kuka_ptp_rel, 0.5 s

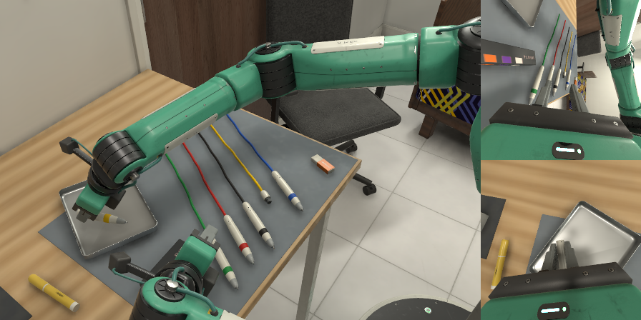R joints 74 35 -77 63 -132 70 64, 838 -371 47, 47 -27 -84, -51 -86 -1, 17. L joints 60 -3 -43 55 -82 89 -8, 632 -161 128, -43 -78 -46, -56 -17 81, 38. Torso joints 645. Camera 703 289 737, -21 -70 -68, -96 30 0

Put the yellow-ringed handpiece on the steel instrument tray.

R: PTP_REL {A1 -1.73, A2 -0.86, A3 -0.26, A4 -2.15, A5 -0.14, A6 -2.37, A7 -0.69}
R: GRIP(0.4)
L: PTP_REL {A1 0.01, A2 -0.01, A3 0.00, A4 -0.06, A5 0.00, A6 0.00, A7 -0.04}
